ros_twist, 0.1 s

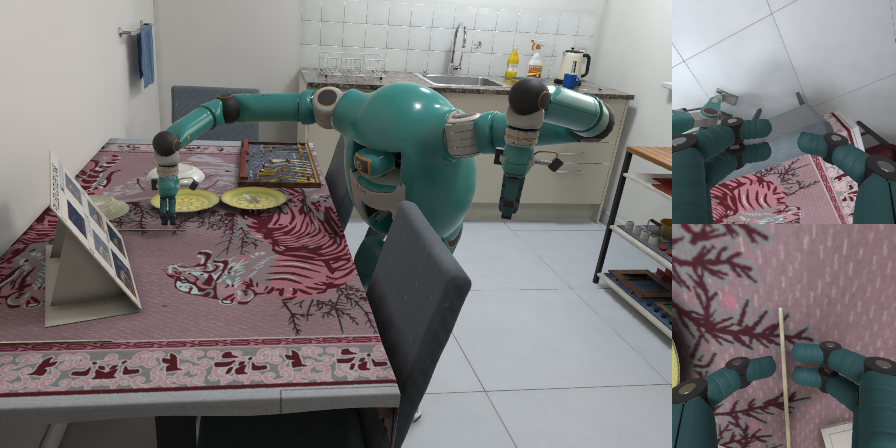R 545 -429 28, 0 0 -100, 68 74 0, 13, tips 0 -15 129, 12 14 130, -12 14 130. L 401 498 289, 0 0 -100, 94 34 0, 21, tips 0 20 130, 12 -18 130, -12 -18 130. Base. Camera 1455 888 690, -73 -57 -38, -63 77 6

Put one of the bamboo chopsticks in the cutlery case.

right_twist: {linear: {x: 0.005, y: 0.000, z: 0.004}, angular: {x: 0.00, y: 0.00, z: 0.00}}
right_gripper: {position: 0.012}
right_thumb: {thumb_x: 0.000, thumb_y: 0.000, thumb_z: 0.000}
right_index: {index_x: 0.000, index_y: 0.000, index_z: 0.000}
right_middle: {middle_x: 0.000, middle_y: 0.000, middle_z: 0.000}
left_twist: {linear: {x: 0.000, y: 0.000, z: 0.000}, angular: {x: 0.00, y: 0.00, z: 0.00}}
left_gripper: {position: 0.022}
left_thumb: {thumb_x: 0.000, thumb_y: 0.000, thumb_z: 0.000}
left_index: {index_x: 0.000, index_y: 0.000, index_z: 0.000}
left_middle: {middle_x: 0.000, middle_y: 0.000, middle_z: 0.000}
cmd_vel: {linear: {x: 0.000, y: 0.000}, angular: {z: 0.00}}
